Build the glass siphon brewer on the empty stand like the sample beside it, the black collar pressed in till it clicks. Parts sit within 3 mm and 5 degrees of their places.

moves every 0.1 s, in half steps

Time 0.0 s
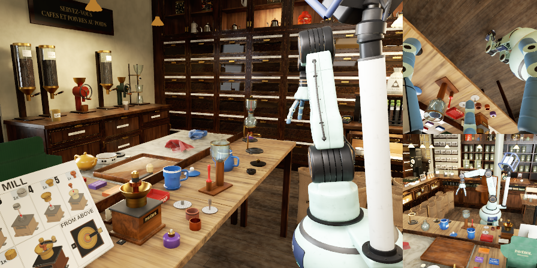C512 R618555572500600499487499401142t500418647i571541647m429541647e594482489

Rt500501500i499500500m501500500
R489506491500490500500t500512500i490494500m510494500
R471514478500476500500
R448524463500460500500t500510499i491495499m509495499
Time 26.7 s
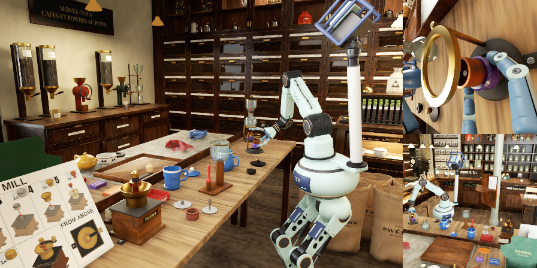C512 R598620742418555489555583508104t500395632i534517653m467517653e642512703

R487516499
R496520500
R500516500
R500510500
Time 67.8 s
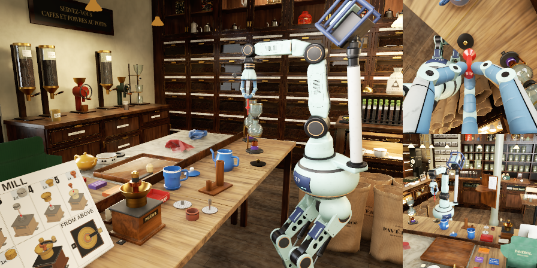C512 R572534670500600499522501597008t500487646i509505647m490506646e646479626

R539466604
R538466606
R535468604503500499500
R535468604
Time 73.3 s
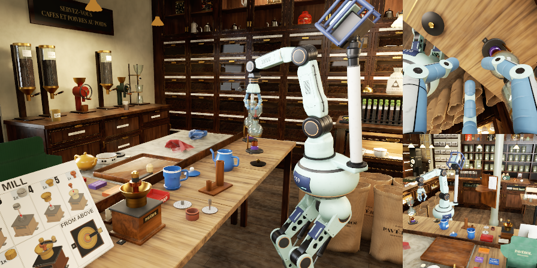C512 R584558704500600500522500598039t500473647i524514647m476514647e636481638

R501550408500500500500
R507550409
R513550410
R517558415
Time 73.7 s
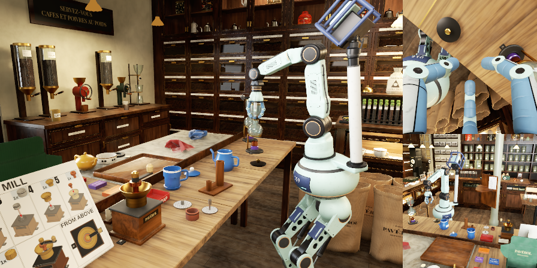C512 R586569684500600500522500598039t500473647i524514647m476514647e644479627

R519568421
R516580433
R512588447
R510596459
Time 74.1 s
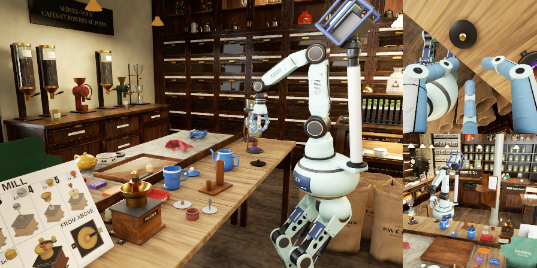C512 R589587671500600500522500598039t500473647i524514647m476514647e648479625

R506600469
R505600480500502500500
R504596486
R502582492
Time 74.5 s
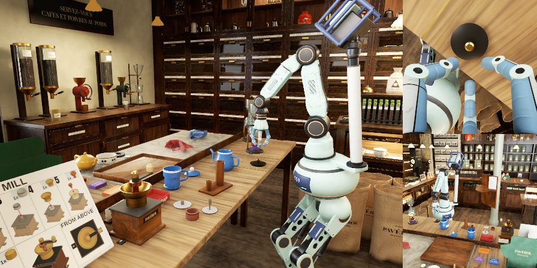C512 R590608666501600500523500597039t500473647i524514647m476514647e638480631

R502568497
R501550498
R501532498
R500514500
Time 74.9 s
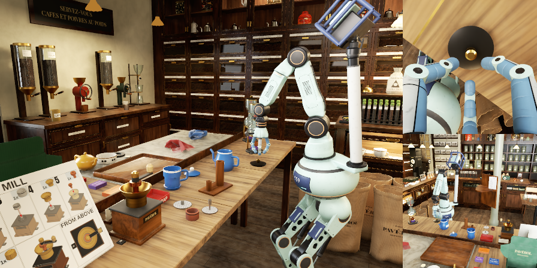C512 R590618666500600500523500597039t500473647i524514647m476514647e629483636

R500504500
R500500500
hold
R500502500
R496514500
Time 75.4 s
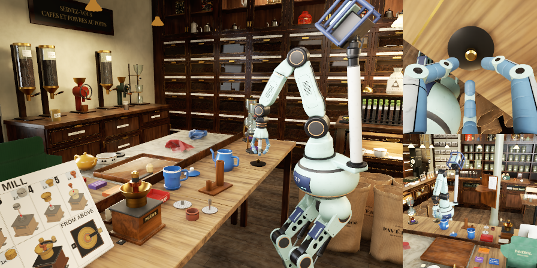C512 R590619666500600500523500597039t500473647i524514647m476514647e628483636

R491530499
R490540501
R495542501
R498536499
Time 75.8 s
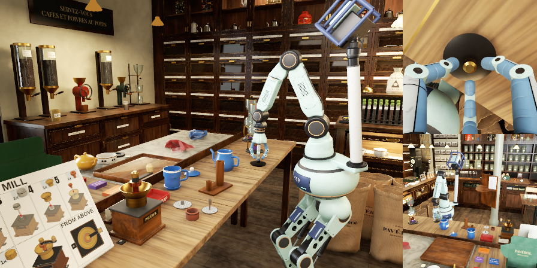C512 R588626666500600500523500597039t500473647i524514647m476514647e620486640

R501526498
R500514500
hold
hold
hold
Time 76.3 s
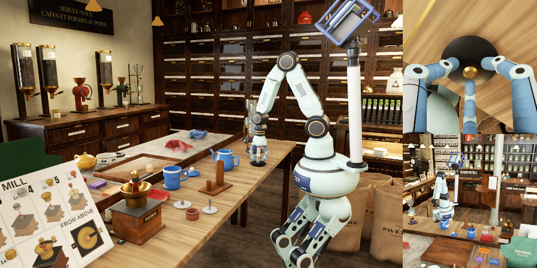C512 R588630666500600500523500597039t500473647i524514647m476514647e617488642

Rt500505500i496497500m504497500
hold
Rt500505500i496497500m504497500
Rt500505500i495498500m505497500
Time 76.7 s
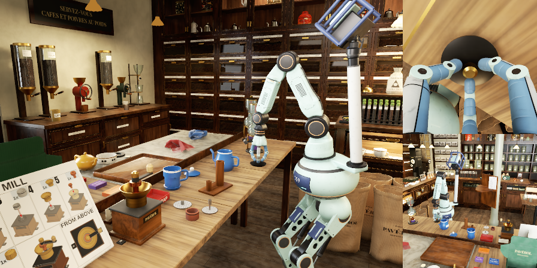C512 R588630666500600500523500597028t500479647i520511647m481511647e617488642

Rt500505500i495498500m505498500
Rt500505500i495498500m505497500
Rt500505500i495497500m505497500
Rt500500499i500499500m505497500
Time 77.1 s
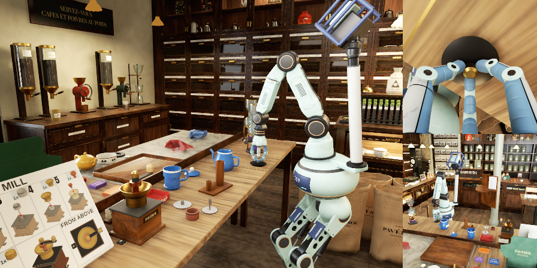C512 R588630666500600500523500597019t500483647i516510648m485509648e617488642

Rt500503498i495497497m505497497
Rt500510495i488492493m511493493
Rt500512495i485492492m513493492
hold
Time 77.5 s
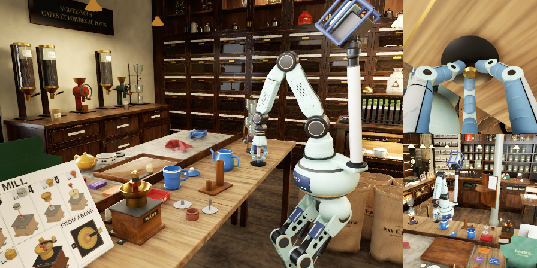C512 R588630666500600500523500597017t500484646i515509646m487508646e617488642

R500486500
R500462500
R501434503
R502410508
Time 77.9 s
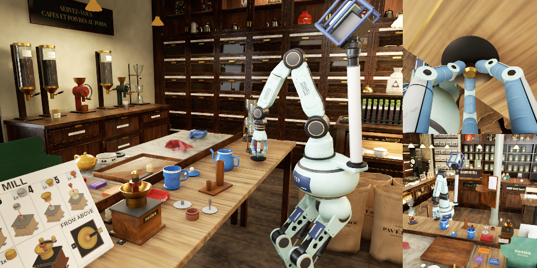C512 R588619666500600500523500597017t500484646i515509646m487508646e624485638

R503398515t500512494i484490491m514492491
R505394524t500513494i483489490m516491491
R505394531t500515493i481488489m517490489
R506396538
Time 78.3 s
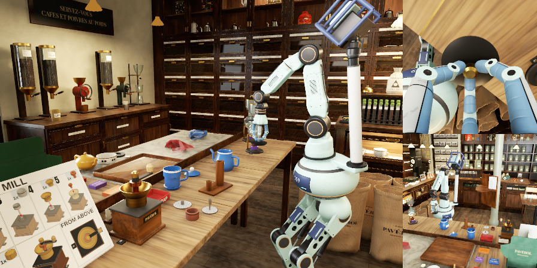C512 R590596672499600500523500597016t500484646i515509646m487508646e641480629

R507398543
R507402551
R509404556
R509410561
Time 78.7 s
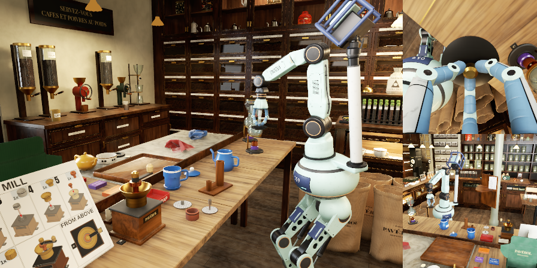C512 R592575683500600500523500597016t500484646i515509646m487508646e647479625

R510412566
R510416571
R510420573
R513420577
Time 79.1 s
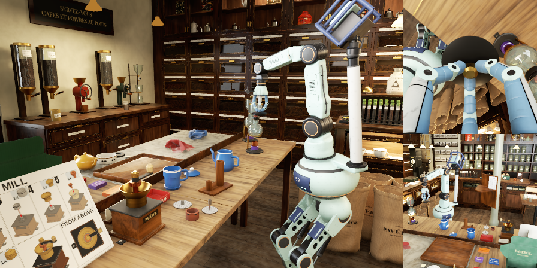C512 R594559696500600500523500597016t500484646i515509646m487508646e644479627

R514422580
R513426581
R513430584
R514434587
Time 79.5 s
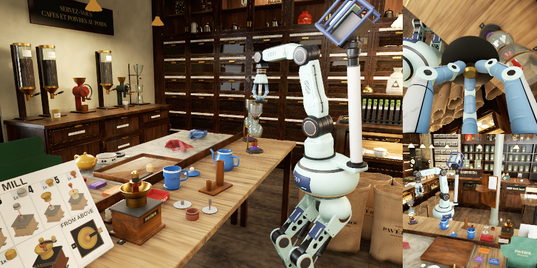C512 R597540716500600499523501597016t500484646i515509646m487508646e639480637

R513444589
R513460589
R513488577
R510520559
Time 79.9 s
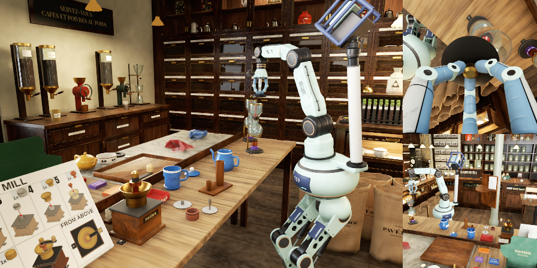C512 R600534733500600499523501597016t500484646i515509646m487508646e634483652

R505538535
R501540514
R500530504
hold
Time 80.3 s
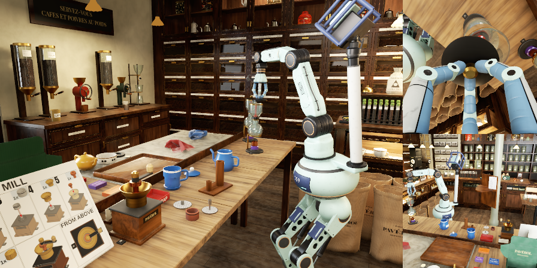C512 R601541736500600499523500597016t500484646i515509646m487508646e633485656

R500502500t501510495i486492492m511492494
hold
R500500500500498500500
Ri487491493
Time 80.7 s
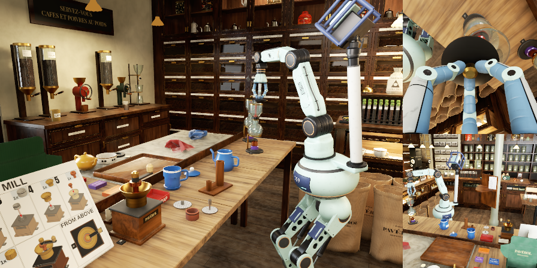C512 R601541736500600500522500597017t500484646i515509646m486507646e633485656

hold
R495500509
R484502523499500502500
R480506530
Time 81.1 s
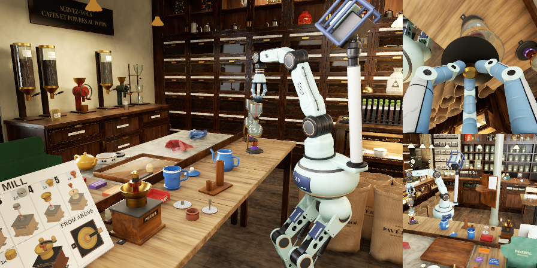C512 R599542739499600499522501597017t500484646i515509646m486507646e632486659

R484514528499500502500
R490518517
R496518507
R499518502t501512494i485490491m513492492
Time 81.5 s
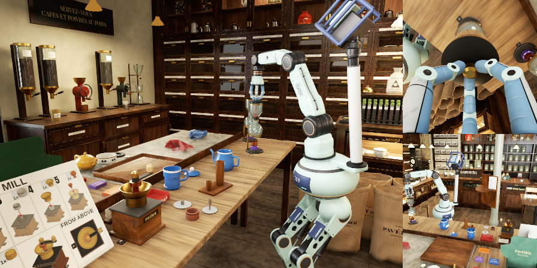C512 R597545743499600499522501597017t500484646i515509646m486507646e631488663

R500518500t501514493i483489490m515491491
R500514500t501515492i482488488m517490489
Rt501515492
Rt501515493i482488489
R500502500t501515493m516490490
hold
Rt500508496i490494495m509495495
R500500500t500500499i499500500m501500500
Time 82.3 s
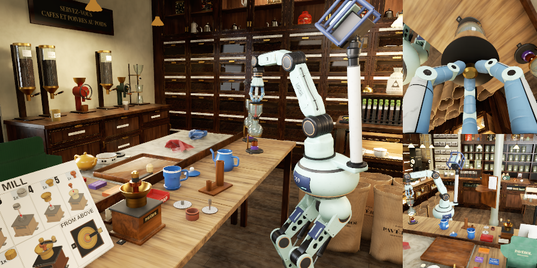C512 R597548742499600499522501597017t500484646i515509646m486508646e631487663

Rt500498500i502501500m498501500
R500500500t500496500i503502500m497502500
R500486500t500490500i509505500m490506500
R500462500t500478500i519511500m480512500
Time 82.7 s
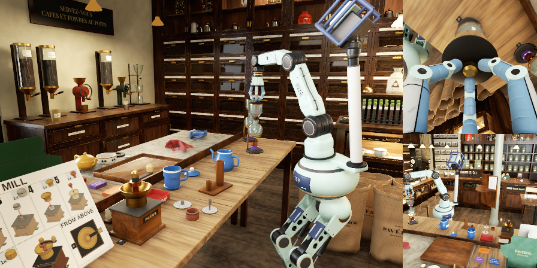C512 R597545742499600499522501597033t500475646i521513647m480512646e631487663

R494446487t500479500i518510500m480511500
R481438466t500486500
R465442440
R454456420
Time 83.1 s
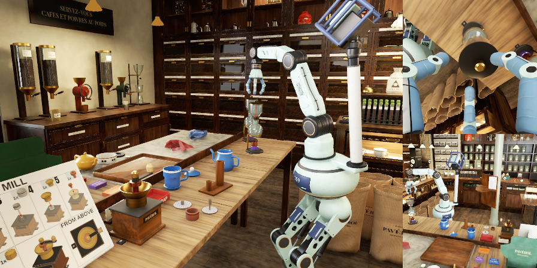C512 R592533733499600499522501597069t500457646i537521647m463521646e631486659

R453470414
R459478423
R469484442
R477488461
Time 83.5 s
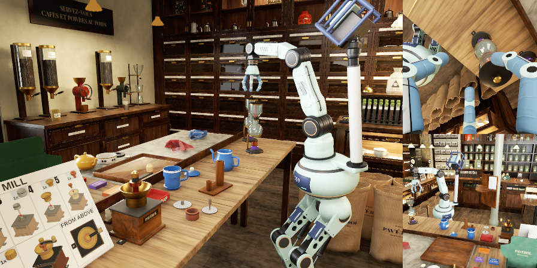C512 R583528718499600500522501597070t500457646i537521647m463521646e632483648

R485494478
R494498490
R499500497
hold
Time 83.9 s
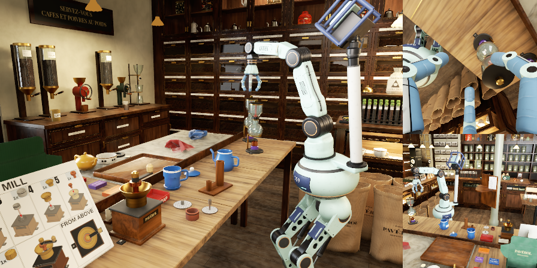C512 R582528716499600499522501597070t500457646i537521647m463521646e632483647

hold
hold
hold
hold
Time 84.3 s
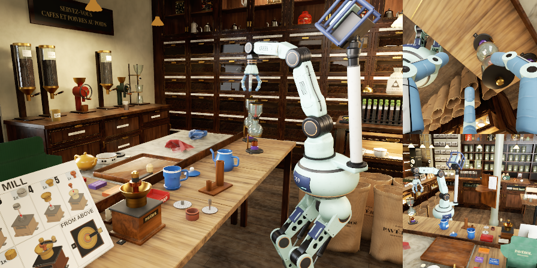C512 R582528716499600499522501597070t500457646i537521647m463521646e632483647

hold
hold
hold
hold
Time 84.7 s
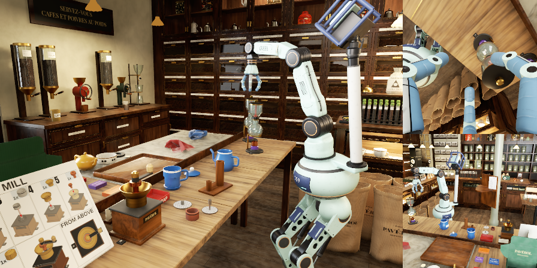C512 R582528716499600499522501597070t500457646i537521647m463521646e632483647

done
